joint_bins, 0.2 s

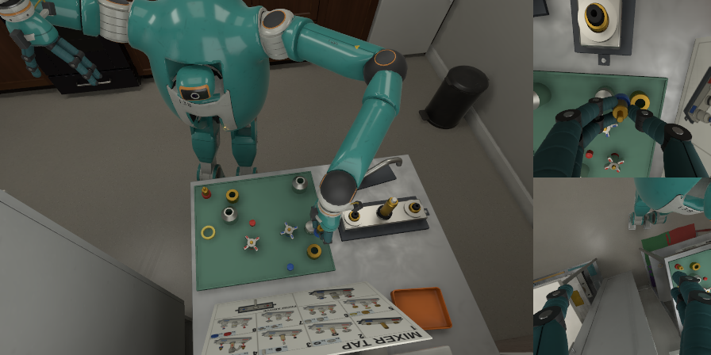R joints 120 86 -66 117 132 -110 -24, 289 -247 389, 0 0 -100, 0 100 0, 126, tips 0 -75 146, 12 74 147, -12 74 147. L joints 90 79 -91 86 -77 75 39, 488 405 100, 0 -1 -100, 96 27 0, 10, tips 0 14 145, 12 -14 147, -12 -13 146. Torso joints 485. Base. Camera 795 306 877, -50 -7 -86, -13 99 -1

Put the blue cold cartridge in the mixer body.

128 128 128 128 128 128 128 255 128 128 128 128 128 128 128 128 128 124 150 130 136 130 129 114 0 128 128 128 128 128 128 128 128 128 128 128 128 128
